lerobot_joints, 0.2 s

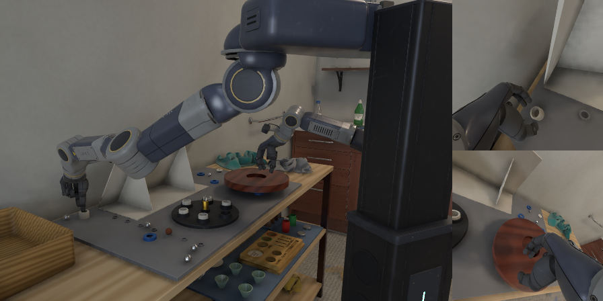R joints 36 50 -73 93 28 -74 35, 557 -106 135, 1 1 -100, 98 17 1, 37, tips 15 21 124, 24 73 125, 6 73 125, -10 40 66, -21 39 59. L joints 52 62 -54 29 66 -48 -32, 613 550 58, 0 -1 -100, -100 -9 0, 42, tips 15 -18 124, 24 -76 125, 7 -75 125, -10 -40 66, -21 -39 60. Torso joints 651. Base. Camera -508 521 455, 90 -39 -20, -39 -92 1
{"right_j1.pos": 35.8, "right_j2.pos": 49.6, "right_j3.pos": -72.7, "right_j4.pos": 92.8, "right_j5.pos": 27.7, "right_j6.pos": -73.7, "right_j7.pos": 35.5, "right_grip.pos": 39, "right_thumb_x.pos": 15.2, "right_thumb_y.pos": 21.0, "right_thumb_z.pos": 124.1, "right_index_x.pos": 23.9, "right_index_y.pos": 72.9, "right_index_z.pos": 125.1, "right_middle_x.pos": 5.8, "right_middle_y.pos": 73.1, "right_middle_z.pos": 125.4, "right_ring_x.pos": -9.8, "right_ring_y.pos": 40.0, "right_ring_z.pos": 66.0, "right_little_x.pos": -21.5, "right_little_y.pos": 39.5, "right_little_z.pos": 59.2, "left_j1.pos": 52.1, "left_j2.pos": 62.2, "left_j3.pos": -54.2, "left_j4.pos": 29.1, "left_j5.pos": 65.5, "left_j6.pos": -48.1, "left_j7.pos": -31.8, "left_grip.pos": 44, "left_thumb_x.pos": 15.3, "left_thumb_y.pos": -18.2, "left_thumb_z.pos": 124.0, "left_index_x.pos": 24.0, "left_index_y.pos": -75.7, "left_index_z.pos": 125.1, "left_middle_x.pos": 6.6, "left_middle_y.pos": -75.5, "left_middle_z.pos": 125.1, "left_ring_x.pos": -9.9, "left_ring_y.pos": -40.2, "left_ring_z.pos": 66.0, "left_little_x.pos": -21.4, "left_little_y.pos": -39.0, "left_little_z.pos": 59.6, "t1.pos": 650.6, "forward.pos": 0.0, "left.pos": 0.0, "turn_left.pos": 0.0}

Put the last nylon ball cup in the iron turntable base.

{"right_j1.pos": 35.8, "right_j2.pos": 49.6, "right_j3.pos": -72.7, "right_j4.pos": 92.8, "right_j5.pos": 27.7, "right_j6.pos": -73.6, "right_j7.pos": 35.4, "right_grip.pos": 38, "right_thumb_x.pos": 15.3, "right_thumb_y.pos": 20.8, "right_thumb_z.pos": 124.1, "right_index_x.pos": 23.9, "right_index_y.pos": 72.9, "right_index_z.pos": 125.1, "right_middle_x.pos": 5.8, "right_middle_y.pos": 73.8, "right_middle_z.pos": 125.3, "right_ring_x.pos": -9.9, "right_ring_y.pos": 40.0, "right_ring_z.pos": 66.1, "right_little_x.pos": -21.4, "right_little_y.pos": 39.7, "right_little_z.pos": 59.2, "left_j1.pos": 52.4, "left_j2.pos": 62.0, "left_j3.pos": -54.4, "left_j4.pos": 29.7, "left_j5.pos": 65.3, "left_j6.pos": -48.1, "left_j7.pos": -31.5, "left_grip.pos": 44, "left_thumb_x.pos": 15.4, "left_thumb_y.pos": -18.0, "left_thumb_z.pos": 123.9, "left_index_x.pos": 24.0, "left_index_y.pos": -75.8, "left_index_z.pos": 125.1, "left_middle_x.pos": 6.5, "left_middle_y.pos": -75.5, "left_middle_z.pos": 125.0, "left_ring_x.pos": -10.0, "left_ring_y.pos": -40.2, "left_ring_z.pos": 66.1, "left_little_x.pos": -20.8, "left_little_y.pos": -39.2, "left_little_z.pos": 58.8, "t1.pos": 650.6, "forward.pos": 0.0, "left.pos": 0.0, "turn_left.pos": 0.0}
